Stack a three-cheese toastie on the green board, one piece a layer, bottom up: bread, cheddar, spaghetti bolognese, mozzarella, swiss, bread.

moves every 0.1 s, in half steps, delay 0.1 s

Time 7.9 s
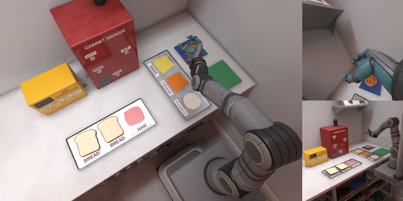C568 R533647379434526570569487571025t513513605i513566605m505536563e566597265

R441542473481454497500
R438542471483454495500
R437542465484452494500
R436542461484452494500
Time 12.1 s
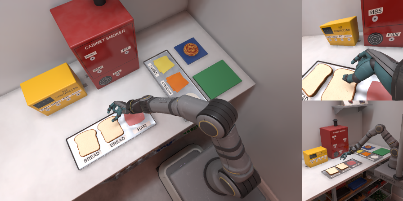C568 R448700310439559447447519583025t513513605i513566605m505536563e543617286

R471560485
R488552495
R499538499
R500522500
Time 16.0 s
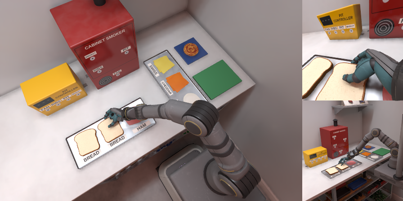C568 R445712308438559447447519583024t513514605i513565606m505536563e537624288

Rt499505500i500494500
Ri500494500
Rt500505500i500493500
Rt500505500i500493500
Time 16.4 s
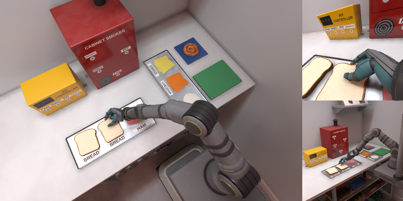C568 R445712308438559447447519583016t513519605i513559606m505536563e537624288

Rt500505500i500493500
Rt500505500i501492500
Rt500506499i501492499
Rt500506499i501491499
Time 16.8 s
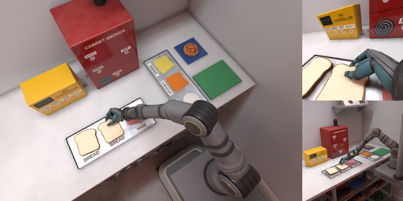C568 R445712308438559447447519583006t513524605i513551606m505536563e537624288

Rt500506500i501492499
Ri501493499
Rt499505500i501493498
Rt499507499i501493498
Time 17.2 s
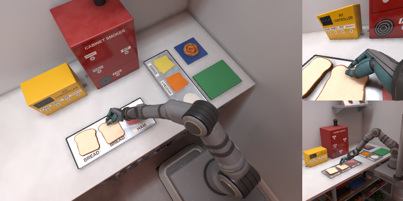C568 R445712308438559447447519583000t513529605i514544606m505536563e537624288

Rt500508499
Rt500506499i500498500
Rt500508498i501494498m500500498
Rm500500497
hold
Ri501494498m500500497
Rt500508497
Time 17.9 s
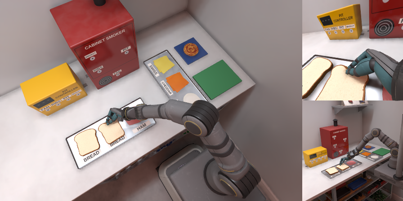C568 R445712308438559447447519583000t513530606i514543605m505537559e537624288

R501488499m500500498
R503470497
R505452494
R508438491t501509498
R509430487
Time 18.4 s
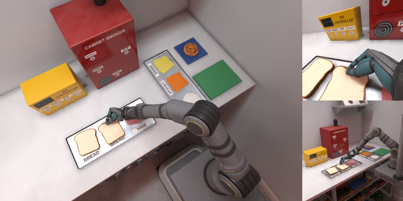C568 R445707308438559447447519583000t512530605i514542605m505537558e540620287

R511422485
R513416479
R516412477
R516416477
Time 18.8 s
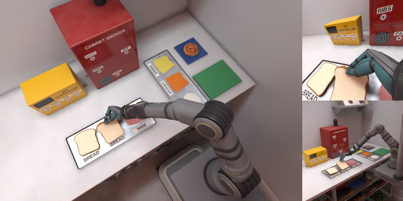C568 R446696305438559448447519583000t512530606i514542605m505537558e544614284

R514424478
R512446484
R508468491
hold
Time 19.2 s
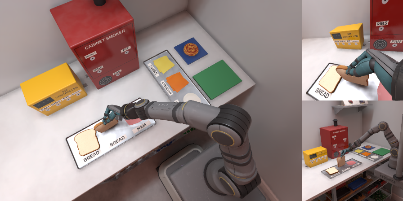C568 R449683301438559448447518583000t512530606i514542605m505537558e551606277

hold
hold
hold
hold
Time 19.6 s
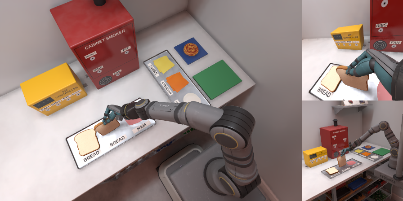C568 R449682301438559447447519583000t512530606i514542605m505537558e551606277

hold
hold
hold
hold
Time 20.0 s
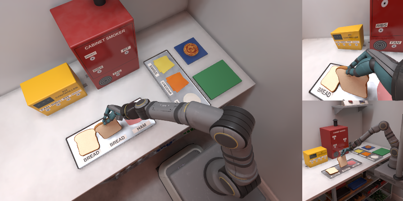C568 R449682301438559447447519583000t512530606i514542605m505537558e551606277

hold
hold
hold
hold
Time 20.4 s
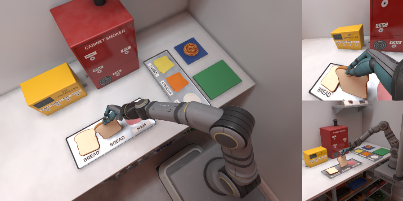C568 R449682301438559447447519583000t512530606i514542605m505537558e551606277

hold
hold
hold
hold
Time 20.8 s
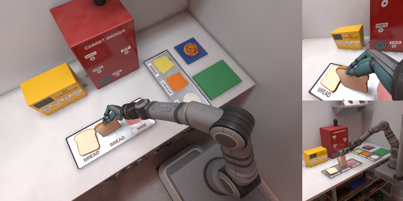C568 R449682301438559447447519583000t512530606i514542605m505537558e551606277

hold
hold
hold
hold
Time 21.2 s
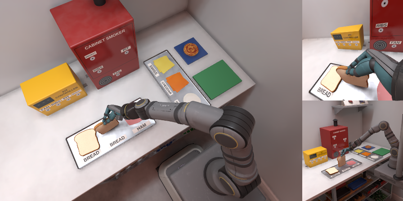C568 R449682301438559447447519583000t512530606i514542605m505537558e551606277

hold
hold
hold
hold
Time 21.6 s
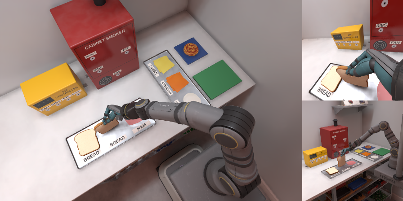C568 R449682301438559447447519583000t512530606i514542605m505537558e551606277

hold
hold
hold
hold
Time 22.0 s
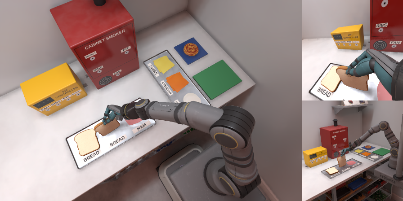C568 R449682301438559447447519583000t512530606i514542605m505537558e551606277

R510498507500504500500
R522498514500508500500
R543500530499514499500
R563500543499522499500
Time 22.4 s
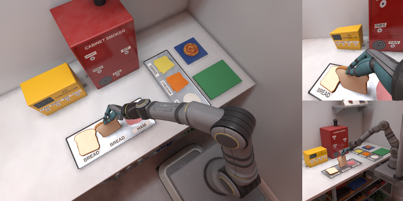C568 R451682302437559449449519584000t512530606i514542605m505537558e552605276

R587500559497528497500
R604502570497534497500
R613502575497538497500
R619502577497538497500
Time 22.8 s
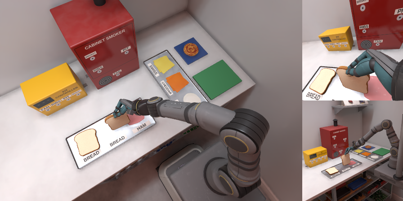C568 R464682312430559459464520591000t512530606i514542605m505537558e559601273

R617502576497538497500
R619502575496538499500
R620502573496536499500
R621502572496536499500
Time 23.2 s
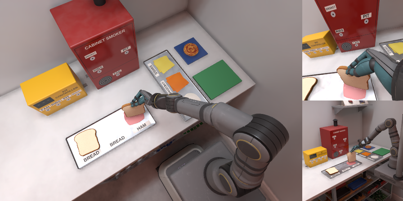C568 R481682324424559472482522596000t512530606i514542605m505537558e563599269

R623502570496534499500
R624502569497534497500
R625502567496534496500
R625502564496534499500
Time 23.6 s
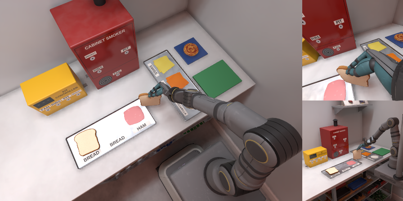C568 R501683336420559486501524597000t512530606i514542605m505537558e568597267

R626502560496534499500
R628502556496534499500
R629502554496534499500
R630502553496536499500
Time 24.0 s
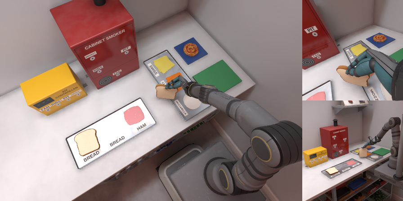C568 R524683348419559502522527594000t512530606i514542605m505537558e572597266

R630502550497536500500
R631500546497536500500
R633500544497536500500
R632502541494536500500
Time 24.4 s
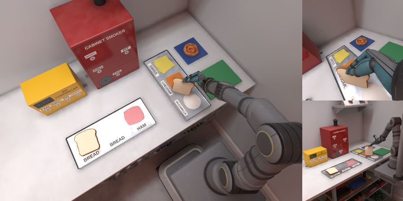C568 R546684356421559517540529587000t512530606i514542605m505537558e575597267

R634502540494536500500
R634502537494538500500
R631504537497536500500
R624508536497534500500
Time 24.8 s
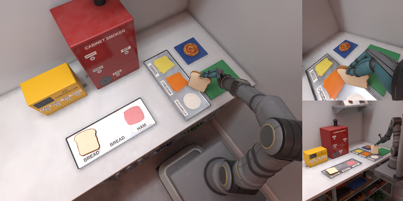C568 R565684362425560529555531578000t512530606i514542605m505537558e577598269

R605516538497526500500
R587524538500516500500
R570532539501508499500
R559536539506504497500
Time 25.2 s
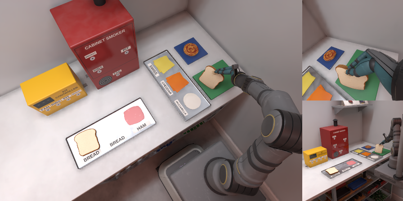C568 R584686369430560540566533567000t512530606i514542605m505537558e580600275

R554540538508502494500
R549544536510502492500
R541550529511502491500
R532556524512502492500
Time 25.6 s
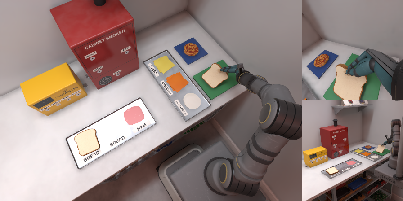C568 R593693375432560543568529568000t512530606i514542605m505537558e584606284

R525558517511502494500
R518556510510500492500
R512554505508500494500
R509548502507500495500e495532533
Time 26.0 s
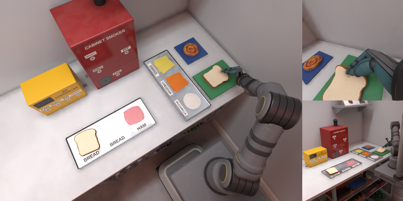C568 R598703379435560547569521569000t512530606i514542605m505537558e586613293

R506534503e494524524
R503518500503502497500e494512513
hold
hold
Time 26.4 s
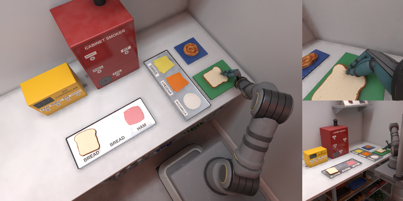C568 R599708379436560549570518569000t512530606i514542605m505537558e586616296

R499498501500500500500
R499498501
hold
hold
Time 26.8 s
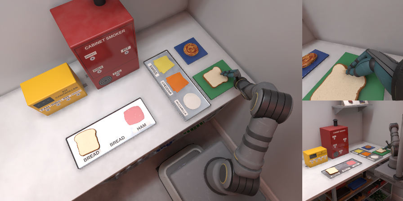C568 R599708379437560549570518569000t512530606i514542605m505537558e585616296

hold
hold
R497500500
hold
hold
R499500499
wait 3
R499498501t501506498i501497499
R499496501t500497499i499507501m500500502
R499494501t500487499i498520501m500500504
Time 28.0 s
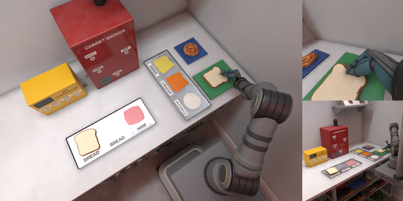C568 R599708379437560549570518569000t512530606i514542605m505537558e585616296

R500490500t500484499i498523500m500500504
R501476501i499519498m500500503
R504458504t500492500i500509499
R499436501500498500500
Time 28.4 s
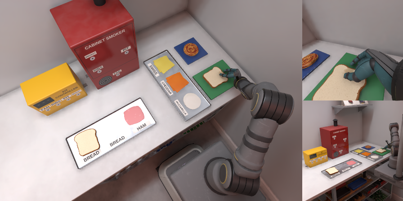C568 R599707379437560549570518569020t512516605i513562606m505536562e585615295

R488422495501494499500
R464430483504480498500
R441448473506468497500
R422470467507458495500
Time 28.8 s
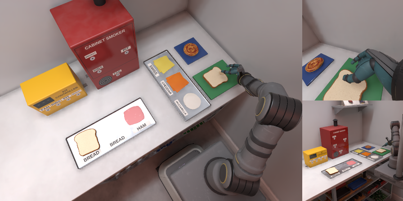C568 R597696378435560547568517572025t512513605i513566606m505536562e585609288

R415486466510454495500
R413494465510452495500
R413496465511452497500
R412498466511450497500
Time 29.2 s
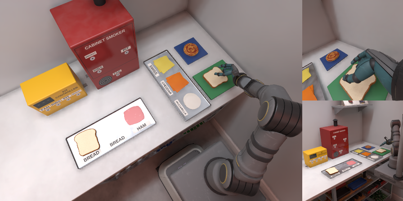C568 R582692371426560531546511588026t512513605i513566606m505536562e583606284

R412498466511452497500
R422498470510456498500
R438498476507466498500
R461498484504478501500
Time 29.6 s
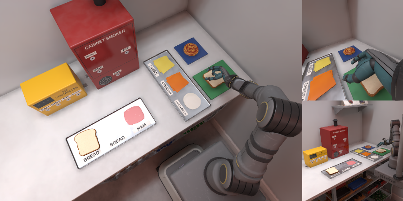C568 R570692366422560517524505597026t512513605i513566606m505536562e582606285

R480500493
hold
R497500500500498500500
hold
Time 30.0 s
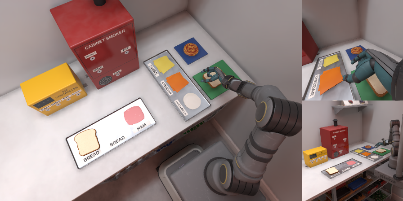C568 R565692364420559510515503599026t512513605i513566606m505536562e582606285

hold
R485504508500490500500
R468510514500478500500
R449516521500466500500
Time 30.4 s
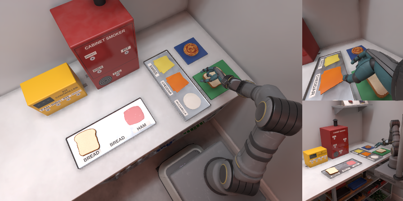C568 R562692364420559506510503599026t512513605i513566606m505536562e582607287

R438520524500460500500
R433520526500458500500
R431522526500456500500
R429522528501456499500
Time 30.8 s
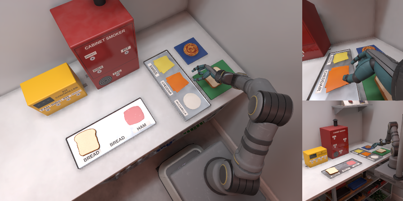C568 R552695368421560487486503599026t512513605i513566606m505536562e581614294

R429522528501456499500
R429522528501456499500
R429526525500456500500
R433536523500460500500
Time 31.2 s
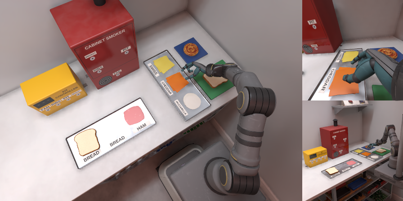C568 R542699371426560470465503593026t512513605i513566606m505536562e578621301

R440546519500464500500
R457556512500476500500
R475558504
R489550501
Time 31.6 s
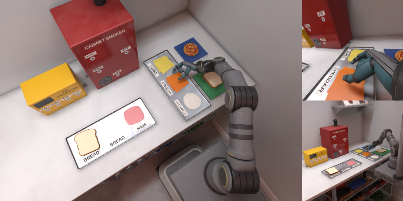C568 R533706374433560457447503585026t512513605i513566606m505536562e575634308

R496536499
R499522499
hold
hold
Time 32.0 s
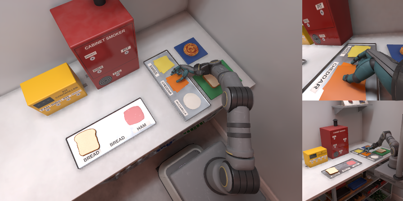C568 R532712373433560456447503585026t512513605i513566606m505536562e575639310

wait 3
Rt500506500i500494500
hold
Rt500507500i500494500
Rt500506500i500493500
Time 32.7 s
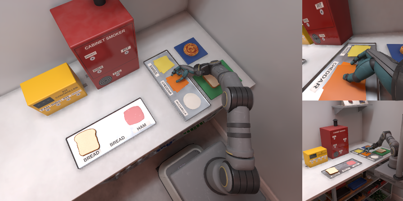C568 R532713373433560456447503585019t513517605i513561606m505536562e575639310

Rt500505500i500493500
Rt499506499i500493499
Rt499506499i500492499
Ri500493500
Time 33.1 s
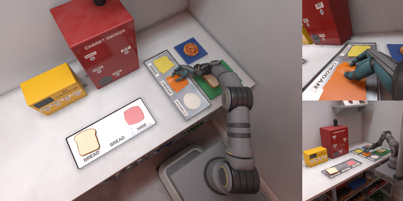C568 R532713373433560456447503585011t513522605i513555606m505536562e575639310

Rt500504500
Rt500504500i501494500
Rt500504500i501493499
Rt499505500i501493499
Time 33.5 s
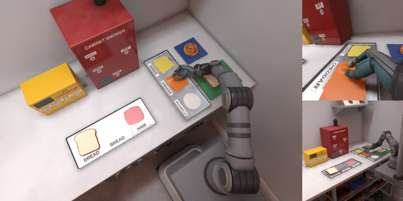C568 R532713373433560456447503585003t513526605i513548606m505536562e575639310

Rt499505500i501493499
Rt499506500
Rt499507499i501494498
Rt500505499i501496499
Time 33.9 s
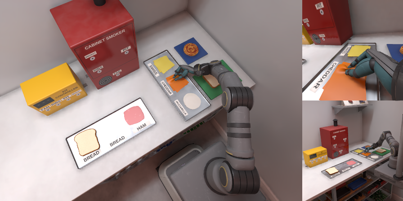C568 R532713373433560456447503585000t513528606i514543606m505536562e575639310

Rt500510497i501492497m500500498
Rt500512496i501491496m500500497
hold
Rm500500497
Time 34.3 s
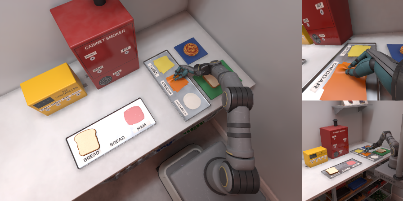C568 R532713373433560456447503585000t513529605i514543605m505536560e575639310

Rt500510497
Rm500500497
R501490499i502490497
R503474497m500500497
R505454491
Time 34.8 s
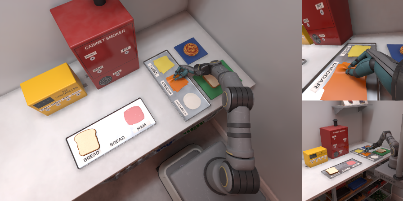C568 R532712373433560456447503585000t513530605i514544606m505537556e575639310

R509440487i501490496m500501498
R513430479
R517422475
R517422472
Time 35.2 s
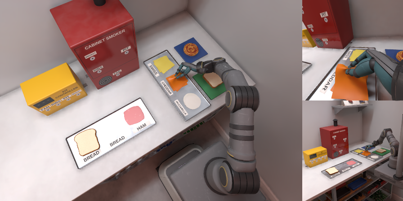C568 R534702371433560457447503585000t513530605i514543606m505537554e575632307

R517428472
R513446479
R508468488
R503486494
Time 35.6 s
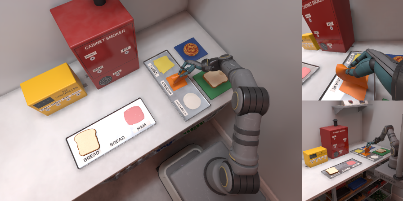C568 R537691367433560457447502585000t513530605i514543606m505538554e575622302

hold
hold
hold
hold
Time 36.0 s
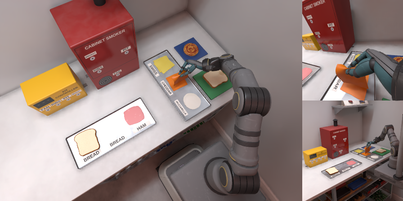C568 R537691366433560456447503585000t513530605i514543606m505538554e575621301

hold
hold
hold
hold
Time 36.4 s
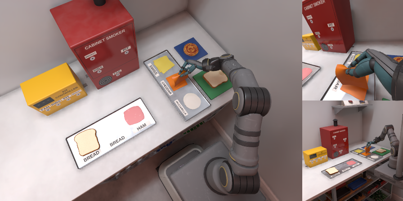C568 R537691366433560456447503585000t513530605i514543606m505538554e575621301

hold
hold
hold
hold
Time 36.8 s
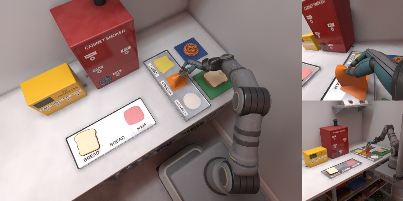C568 R537691366433560456447503585000t513530605i514543606m505538554e575621301

hold
hold
hold
hold
